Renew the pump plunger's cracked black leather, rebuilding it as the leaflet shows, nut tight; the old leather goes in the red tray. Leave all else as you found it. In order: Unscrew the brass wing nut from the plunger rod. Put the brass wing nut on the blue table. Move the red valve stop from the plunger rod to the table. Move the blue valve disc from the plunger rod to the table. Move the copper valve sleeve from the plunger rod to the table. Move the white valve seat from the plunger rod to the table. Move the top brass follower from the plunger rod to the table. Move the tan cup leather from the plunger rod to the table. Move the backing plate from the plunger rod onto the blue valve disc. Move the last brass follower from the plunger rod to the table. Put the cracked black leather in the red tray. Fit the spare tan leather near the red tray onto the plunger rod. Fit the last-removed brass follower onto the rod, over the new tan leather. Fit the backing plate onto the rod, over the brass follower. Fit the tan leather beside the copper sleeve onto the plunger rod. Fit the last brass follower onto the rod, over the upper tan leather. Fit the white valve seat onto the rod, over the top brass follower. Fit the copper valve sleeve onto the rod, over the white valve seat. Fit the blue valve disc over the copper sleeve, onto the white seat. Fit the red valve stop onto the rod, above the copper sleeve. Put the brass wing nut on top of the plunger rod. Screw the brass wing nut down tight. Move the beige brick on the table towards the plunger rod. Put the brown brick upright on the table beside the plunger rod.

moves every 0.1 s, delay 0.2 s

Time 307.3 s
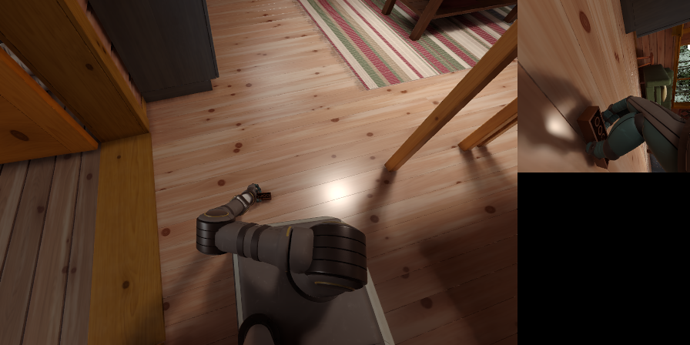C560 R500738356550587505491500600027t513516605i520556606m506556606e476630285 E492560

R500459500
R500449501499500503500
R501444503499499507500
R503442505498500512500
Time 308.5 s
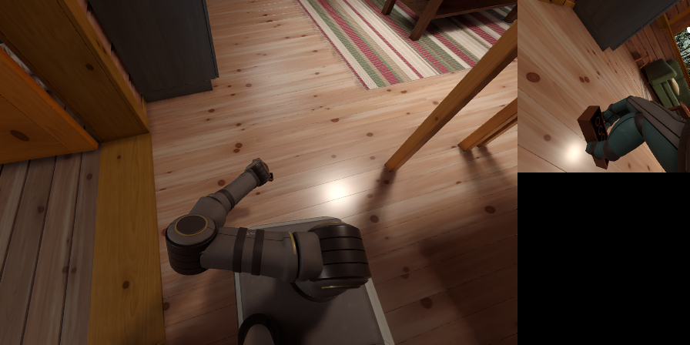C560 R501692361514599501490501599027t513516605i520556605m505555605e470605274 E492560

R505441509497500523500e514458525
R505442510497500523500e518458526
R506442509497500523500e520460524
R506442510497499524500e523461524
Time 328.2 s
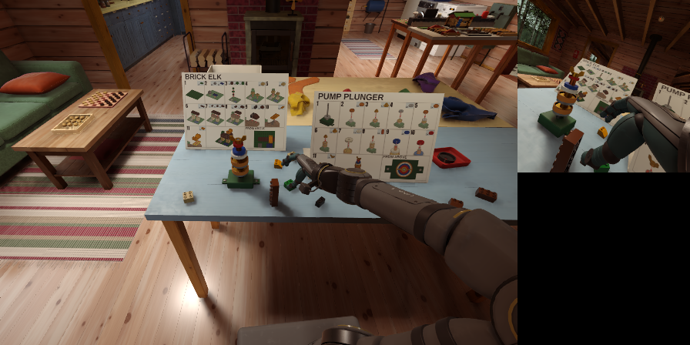C542 R520611372453582533491459591060t513503605i520575606m505576606e567557263 E495542

R484493497509510482500
R483494498507511482500
R482496498506511482500
R481498499504512482500
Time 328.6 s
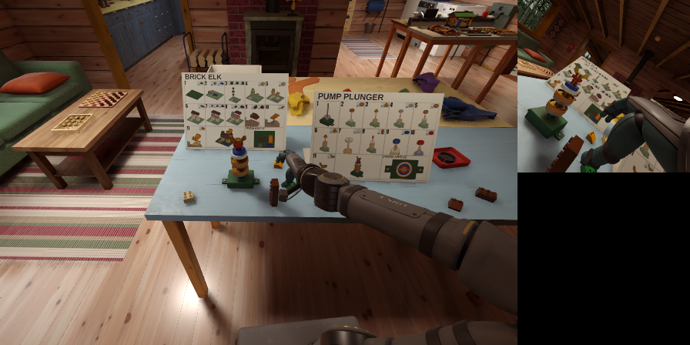C542 R515608371477585548491449586060t513503605i520575606m505576606e574562265 E495542

R481500499502512482500
R481501499500511481500
R482503499498511481500
R482505500496511481500e451486511
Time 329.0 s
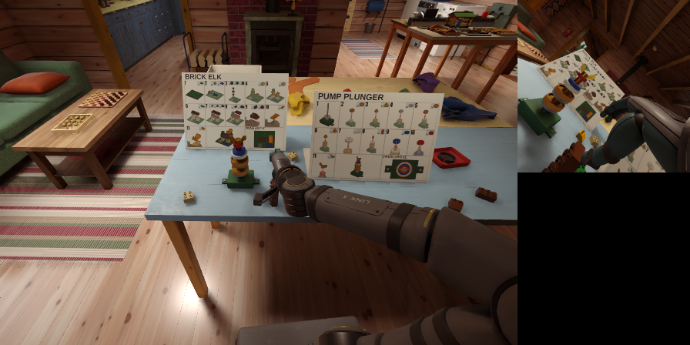C542 R510607371498585553492447584060t513503605i520575606m505576606e566557268 E495542

R483507500495510481500e447488509
R484508500493510481500
R486508500492509480500
R486509501491508481500
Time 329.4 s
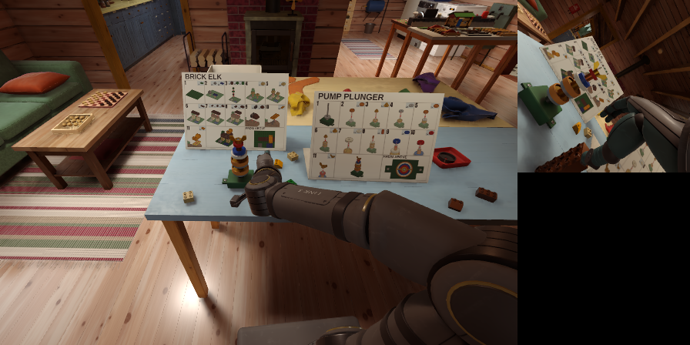C542 R505609370523584549491452587060t513503605i520575606m505576606e549551272 E495542

R488509501490508481500
R489510501490507481500
R491511502489506481500
R494514502488505481500
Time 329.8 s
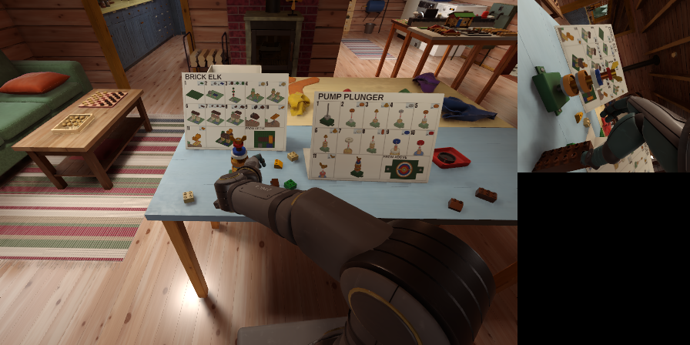C542 R501612370546581537490463592060t513503605i520575606m505576606e528550271 E495542

R498517503487504482500
R503521503487503483500
R509523503488503483500
R513523503489502484500e471518507
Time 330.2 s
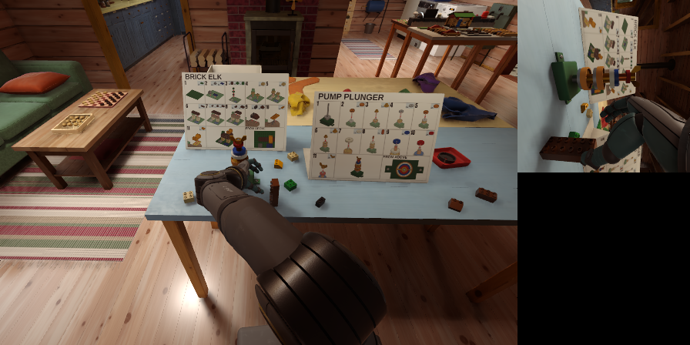C542 R499615370565572524490477597060t513503605i520575606m505576606e511555271 E495542

R514521503490501484500e472519505
R514517503492501485500e476517504
R513514503493501486500e481515505
R510510502495500490500
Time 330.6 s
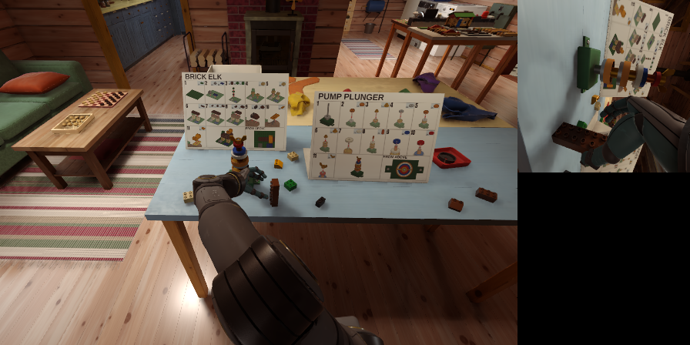C542 R503623370579560513490492599060t513503605i520575606m505576606e501561274 E495542

hold
R503502500499500498500
R501500500
hold
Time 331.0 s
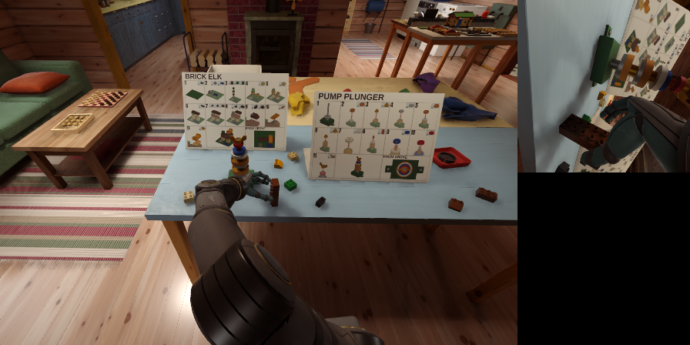C542 R507626371586550509489500599060t513503605i520575606m505576606e496565275 E495542

hold
R505502501t500503500i500497500m500496500
R509505502t500504500i500496500m500495500
R512506502
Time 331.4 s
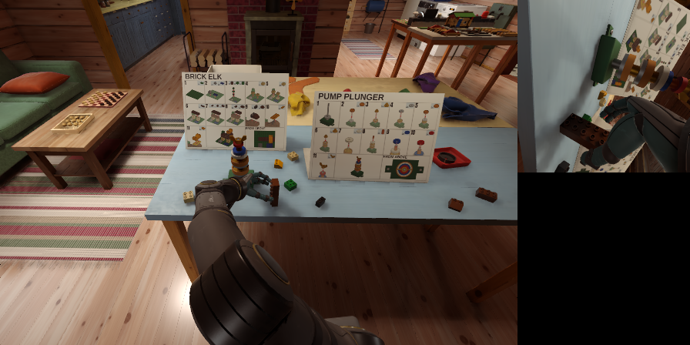C542 R507626371586550509490500599060t513503605i520575606m505576606e495565275 E495542

R511506502t500504500i500496500m500496500
Rt500503500i500496500m500497500
R504502501500499500500t500501500i500499500m500498500
R502500500t500506500i500498500m500496499
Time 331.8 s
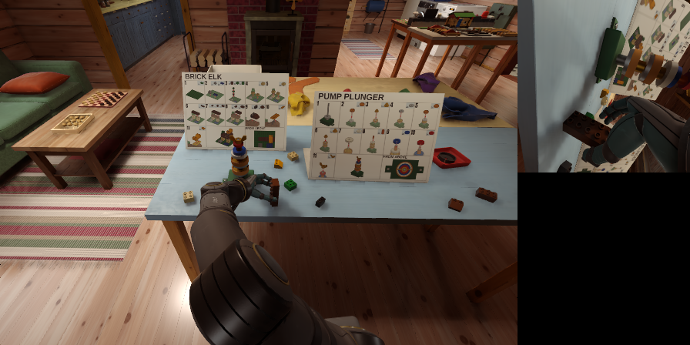C542 R510628371586550509490500599050t513507605i520571606m505570606e495565275 E495542

Rt500500499i500499500m500499500
Rt500504500i500497500m500498500
Rt500501500i500498500m500498500
Rt500505500i500495500m500495500
Ri500495500m500495500
